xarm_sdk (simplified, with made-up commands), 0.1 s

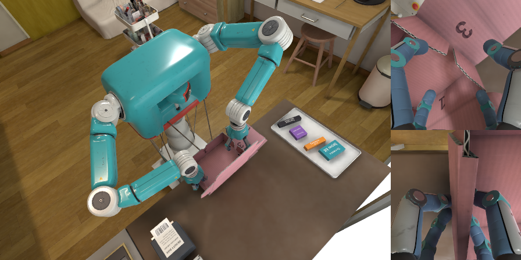R 377 -152 792, -1 11 -99, 74 67 7, 10, tips 0 -12 118, 11 0 118, 0 11 119, -14 0 119. L 396 77 859, 0 0 -100, 5 100 0, 86, tips 0 50 123, 50 0 123, 0 -49 123, -50 0 123. Base. Camera 741 -309 1739, -49 28 -82, 66 74 -14
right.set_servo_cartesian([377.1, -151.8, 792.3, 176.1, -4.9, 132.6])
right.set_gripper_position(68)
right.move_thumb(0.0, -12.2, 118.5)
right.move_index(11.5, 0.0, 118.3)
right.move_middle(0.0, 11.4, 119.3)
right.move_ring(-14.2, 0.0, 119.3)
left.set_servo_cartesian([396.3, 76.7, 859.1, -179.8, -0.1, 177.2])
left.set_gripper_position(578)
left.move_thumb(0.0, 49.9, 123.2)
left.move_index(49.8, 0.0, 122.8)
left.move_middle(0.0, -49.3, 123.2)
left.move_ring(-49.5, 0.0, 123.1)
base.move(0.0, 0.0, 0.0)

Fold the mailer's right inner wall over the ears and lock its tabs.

right.set_servo_cartesian([376.9, -151.8, 790.4, 175.9, -5.0, 132.6])
right.set_gripper_position(0)
right.move_thumb(0.0, 8.8, 102.5)
right.move_index(-17.5, -1.0, 94.3)
right.move_middle(-2.0, -20.6, 90.3)
right.move_ring(19.8, -1.0, 86.3)
left.set_gripper_position(580)
left.move_thumb(0.0, 50.2, 123.2)
left.move_index(50.2, 0.0, 122.8)
left.move_middle(0.0, -49.7, 123.2)
left.move_ring(-49.9, 0.0, 123.1)
base.move(0.2, 0.0, 0.0)
